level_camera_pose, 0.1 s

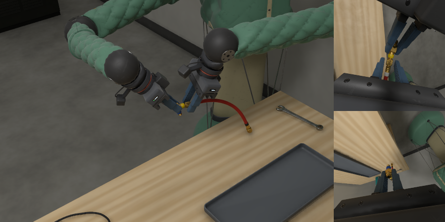R -10 670 915, 62 76 20, -31 0 95, 15. L 29 674 928, -39 92 9, -31 -23 92, 27. Camera 1663, -3 60 80, 100 5 0
R497668479562576520469500595015 L507668482461592509469477592027

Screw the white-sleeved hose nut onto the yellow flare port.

R497668479562576520469500595000 L507669482449575543476440576027
